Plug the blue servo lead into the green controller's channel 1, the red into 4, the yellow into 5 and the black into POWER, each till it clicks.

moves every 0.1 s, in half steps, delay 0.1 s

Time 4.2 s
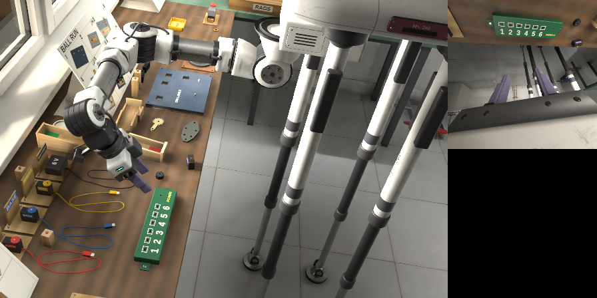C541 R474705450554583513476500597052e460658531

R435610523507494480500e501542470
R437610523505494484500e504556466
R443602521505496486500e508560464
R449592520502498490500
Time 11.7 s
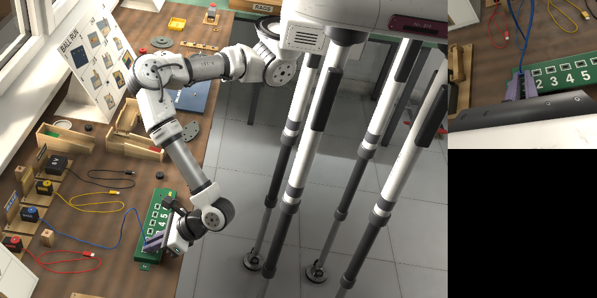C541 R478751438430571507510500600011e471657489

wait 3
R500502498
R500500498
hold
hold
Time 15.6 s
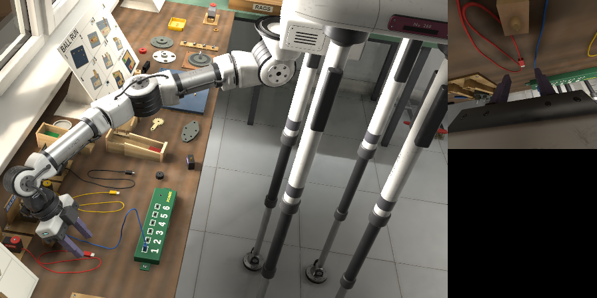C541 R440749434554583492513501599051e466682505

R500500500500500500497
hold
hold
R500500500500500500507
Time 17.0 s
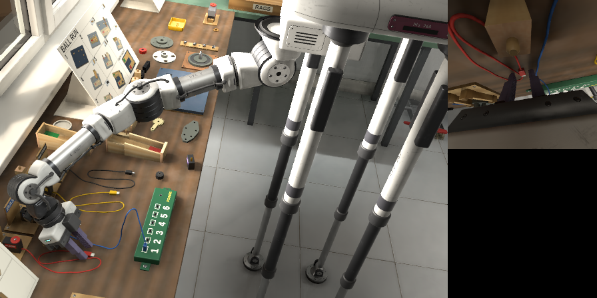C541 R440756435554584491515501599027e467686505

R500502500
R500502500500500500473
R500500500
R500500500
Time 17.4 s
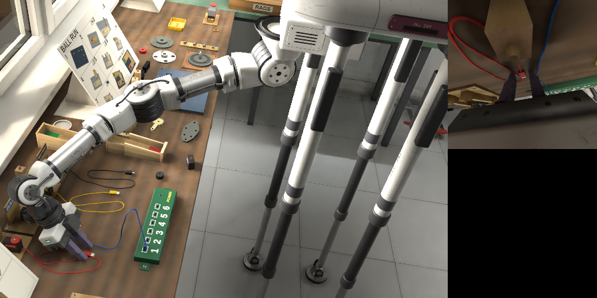C541 R440757434554584491515501599027e468686505

hold
hold
hold
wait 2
R500496500500500502500
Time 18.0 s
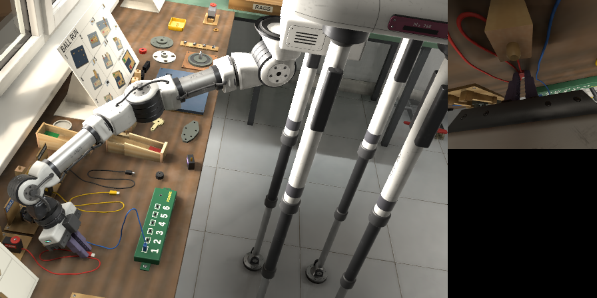C541 R440757434554584491515501599011e468686505

R502486502502500506500
R504458504501500516500
R506428506503500524500
R504394510502500532500
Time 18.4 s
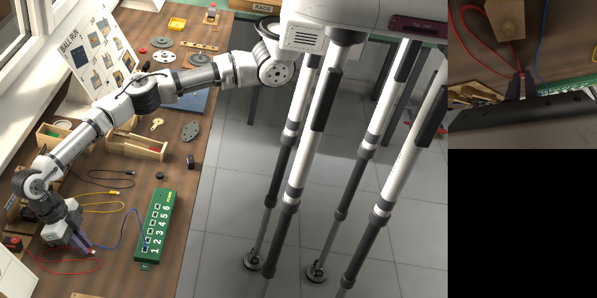C541 R441749435545589492515501599011e464680514

R503370514504500538500
R505358520506500542500
R513366527506500544500
R536402546506498546500
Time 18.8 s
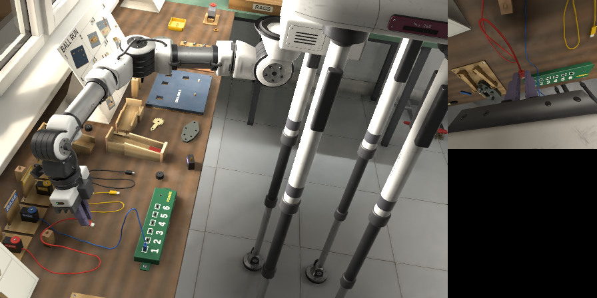C541 R443722439517598495514502599011e460659527

R561440569508498550500
R584472590509498557500
R595488597509498561500
R596512585509498561500e519440523
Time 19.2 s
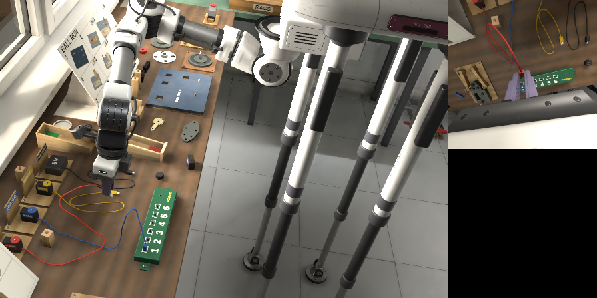C541 R455714453484599500513502599011e463644540

R585534562509500561500e503486470
R571564527509500561500e491518401
R558584501509498561500e492540343
R551592486507498558500e505554312
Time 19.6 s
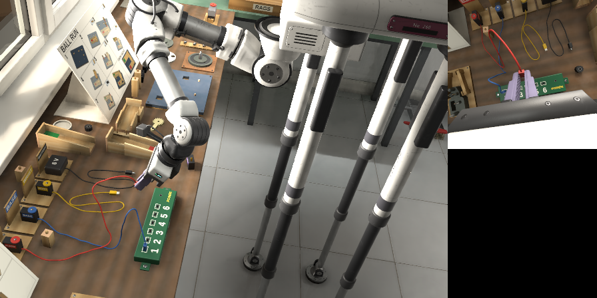C541 R471723463444583506512501599011e464638536

R545590486505498554500e519576319
R535578490504498542500e527574355
R524564495503498528500e531562395
R514542499501498514500e521538443
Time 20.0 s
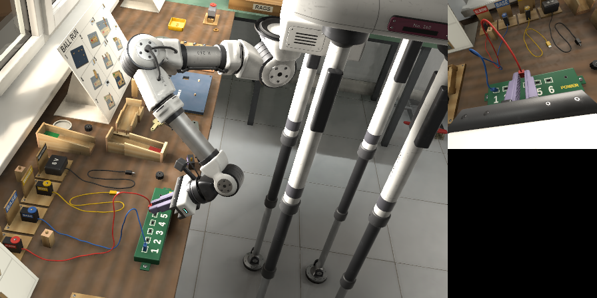C541 R479740461420559508511501599011e467651501

R508522500502500506500e511518471
R504508500e504510490
hold
hold
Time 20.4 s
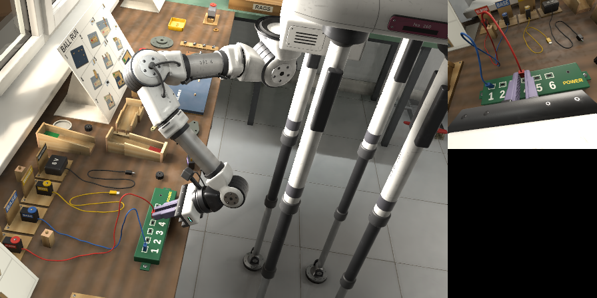C541 R481745461417556508510500599011e470656493

hold
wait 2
R498504500
R498508500
R498510500
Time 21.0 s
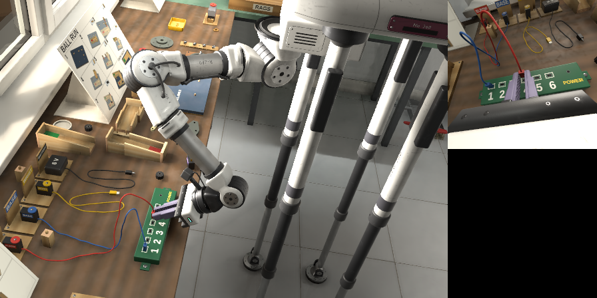C541 R481745461417556508510500599011e469656493

R498510500
R500510502
R500510502
R500510500
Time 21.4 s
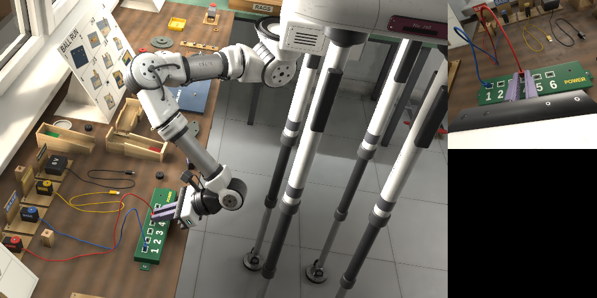C541 R480747461417556508510500599011e470658493

R500510500
R502510500
R500510500
R500508500
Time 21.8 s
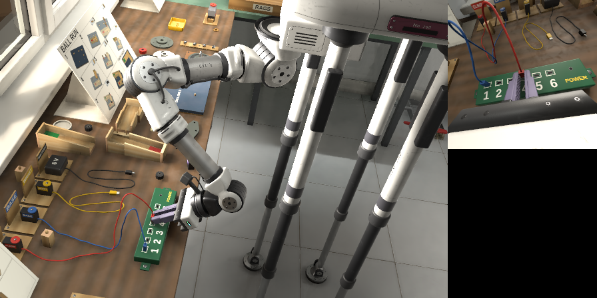C541 R481749461417556508510500599011e470659492

R500510500
R500512500
R500512500
R500512500
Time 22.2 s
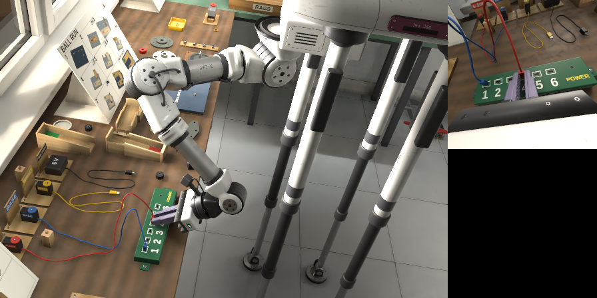C541 R481750461417555508510500599011e470660491

R500510500
R500508500
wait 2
R498502500
R498500500
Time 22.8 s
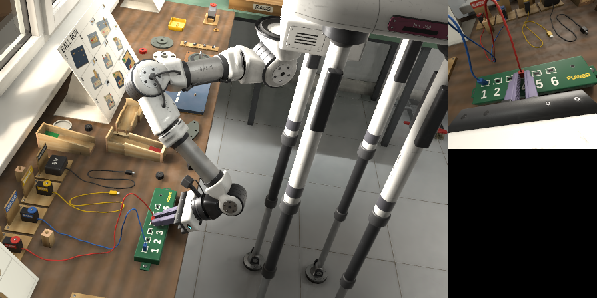C541 R481751461417555509511500599011e470661491

hold
R500498500
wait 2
R500498500500500502514
R500498500500500502509
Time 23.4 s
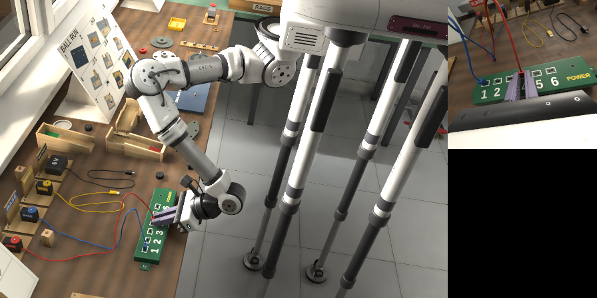C541 R481751461418556508510500599011e470661492

hold
hold
R500500500
hold
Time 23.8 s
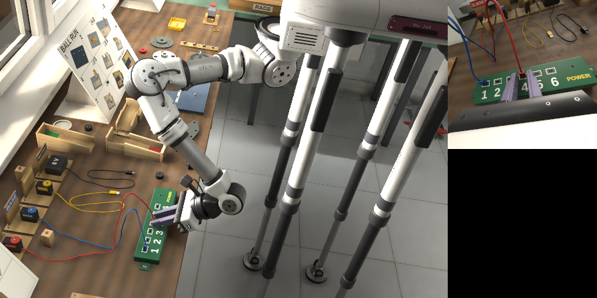C541 R480751461417555508510500599020e470661491

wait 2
R504494500500498496500
R508484500500498490500
R520462501499498478500
R528442503498500462500
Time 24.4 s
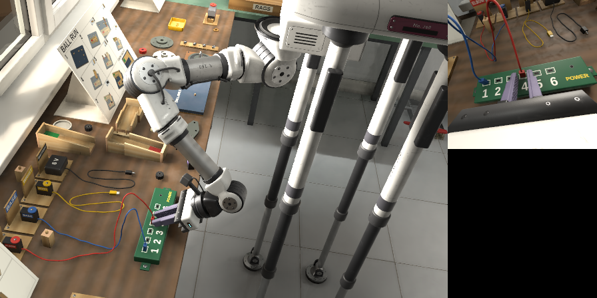C541 R482749461420559508509500600020e469656495

R521442513498498450500
R509454526499498442500e467434651
R496468540499496436500
R484476547499496434503
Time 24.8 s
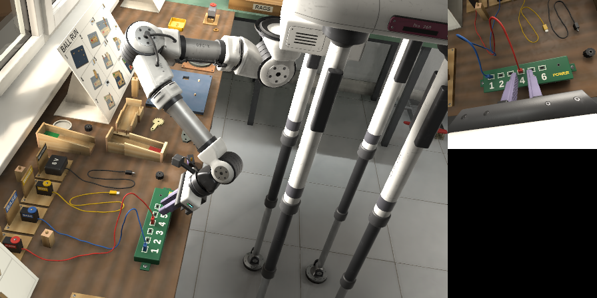C541 R485739463440580506508499600020e464645513

R462484550499496434500
R437492551497498434509
R407500554495498434500e523534655
R387508557495498434516e518560619
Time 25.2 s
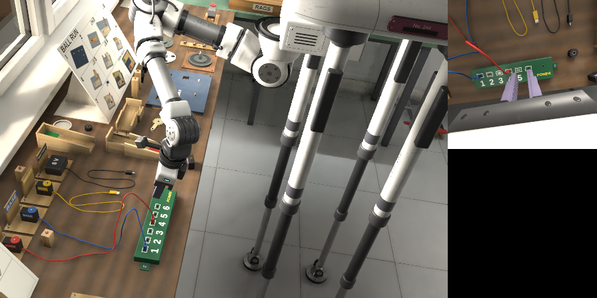C541 R479735473481598504504497600020e465641549

R381514556497496434500e509578572
R389518553497494436508
R416530540497494436500
R443542527499494438507
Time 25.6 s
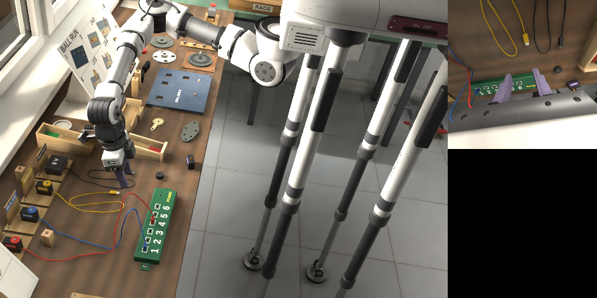C541 R456737484526596501501499600044e467655566

R467552514501496440500
R480550507501496448500
R490536504500496464500
R496520502499498480500
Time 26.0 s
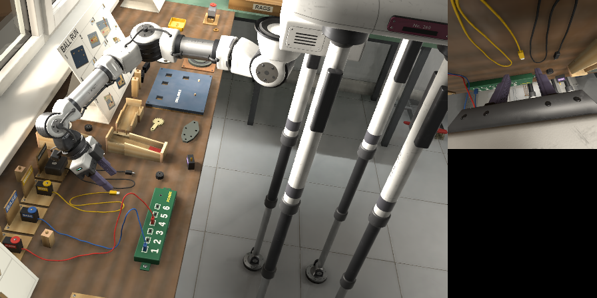C541 R447747488566575500498502600051e463676552

R500508502
R500504502502500498504
hold
R500500498
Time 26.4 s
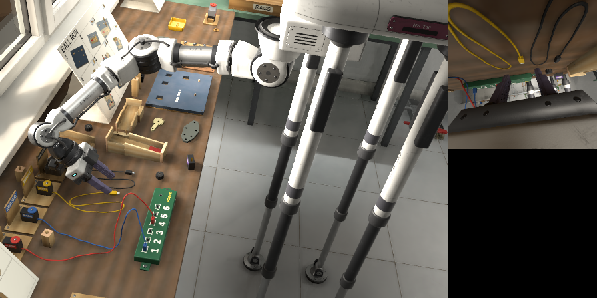C541 R446749489571571501497502600051e463678550

hold
R500498500500500502504
R500500500500500502497
hold
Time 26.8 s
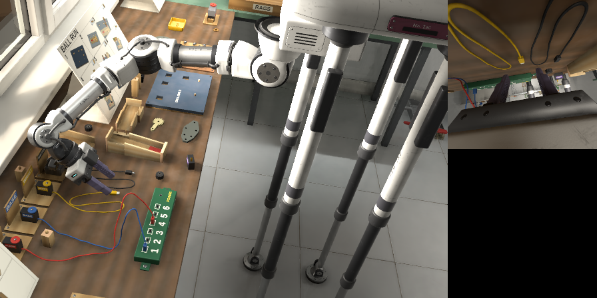C541 R446749489570571501497501600055e463677550

hold
hold
hold
R500506502500500500475
R502514502
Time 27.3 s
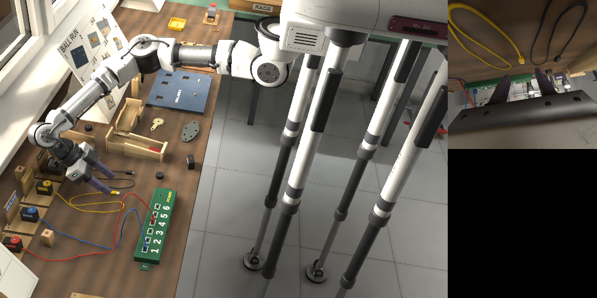C541 R446749489570571501497501600045e463677550

R504528502
R506534502
R504530502
R502520502
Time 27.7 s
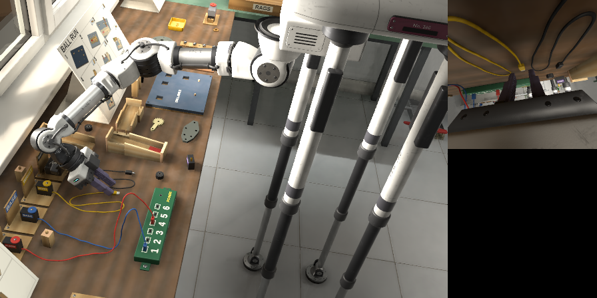C541 R447754489570571501497501600027e463680550

R500512500
R500506500
R500502500
hold
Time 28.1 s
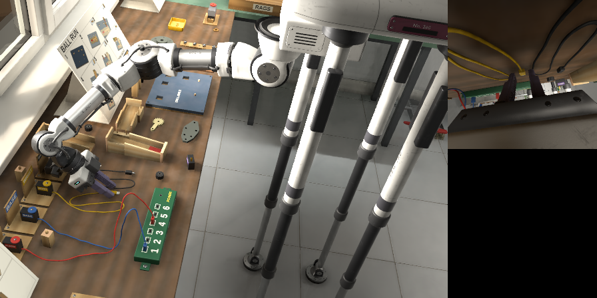C541 R447756489570571501497501600027e464682549

R500500500500500498473
hold
R500500500
hold
hold
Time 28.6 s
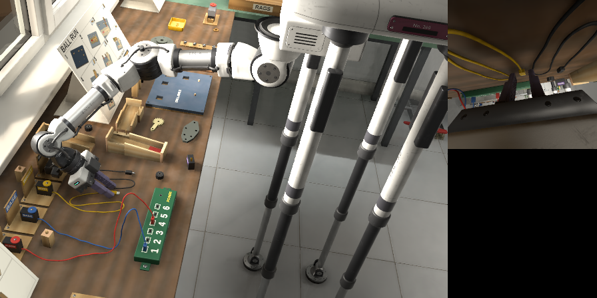C541 R447756489571571501497501600012e464682549

hold
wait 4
R500494500500500504500
R502486498500500508500
R506466494499502518500
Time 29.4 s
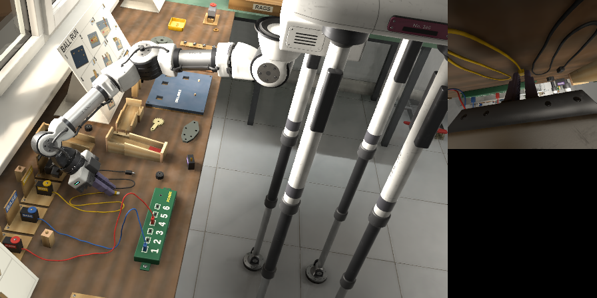C541 R447756489569572501497501600011e464680551

R514450491501502528500
R525444485502504542500
R535450478501504552500e509408557
R541456474501504560500
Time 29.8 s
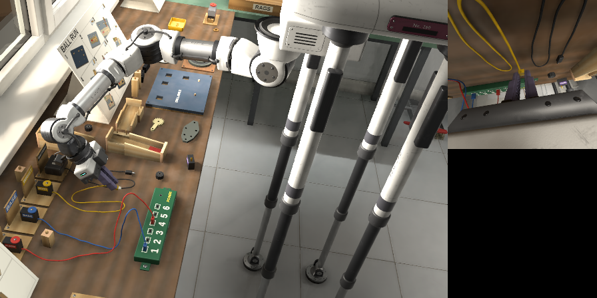C541 R451747487551586501499499600011e465666561

R545458472501504564500
R549464470501504564500
R552470468501504564500
R554484469503506562500
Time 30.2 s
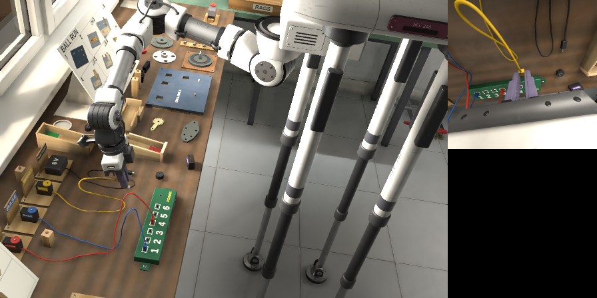C541 R459739482514599502502498600011e467651564

R556494467503506562500
R556504465503504564500e481474391
R556508465501504564500
R552514466501504560500
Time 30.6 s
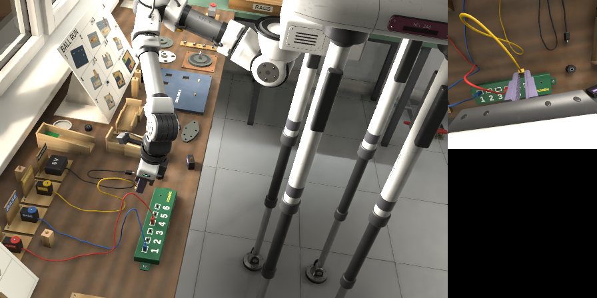C541 R470738475471596504506497600011e465639549

R545520470499504556500
R537530476500502546500
R527536483498500532500
R514530491499500518500
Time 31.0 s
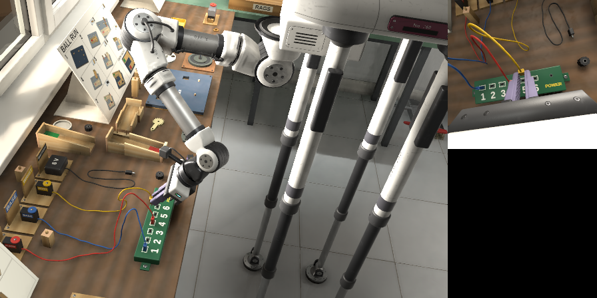C541 R480742469437578506509500600011e463646518

R506518496500502510500
R502508500
hold
hold
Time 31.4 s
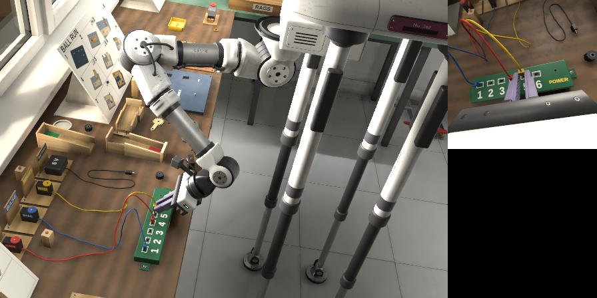C541 R482746468430572506510501600011e464653509

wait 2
R500502500
R502504500
R502508500
R502508500
